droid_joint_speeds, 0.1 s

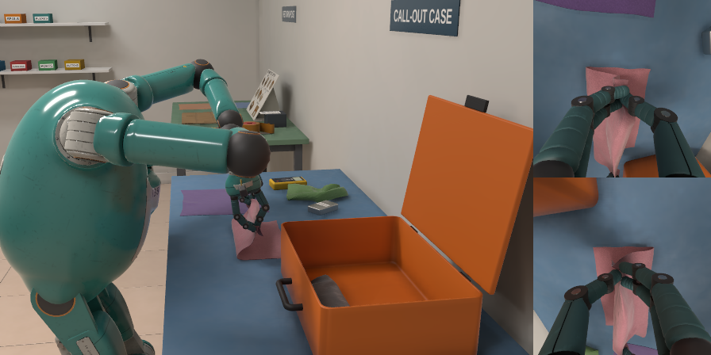R joints 90 42 -78 120 -110 88 100, 394 -44 890, 22 -1 -97, -97 3 -22, 0, tips 0 -9 145, 12 3 146, -12 4 146. L joints 99 69 -95 129 -107 67 85, 409 181 889, 22 0 -98, 98 -1 22, 0, tips 0 5 144, 12 1 142, -12 -6 147. Torso joints 465. Base. Camera 238 -1470 1419, 13 95 -27, 99 -14 -1

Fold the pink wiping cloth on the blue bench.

[0.06, 0.03, -0.16, -0.10, -0.13, -0.19, -0.04, 1.00, 0.000, 0.000, 0.000, 0.000, 0.000, 0.000, 0.000, 0.000, 0.000, -0.08, -0.04, -0.01, -0.13, -0.22, -0.09, 0.01, 1.00, 0.000, 0.000, 0.000, 0.000, 0.000, 0.000, 0.000, 0.000, 0.000, -0.003, 0.000, 0.000, 0.00]
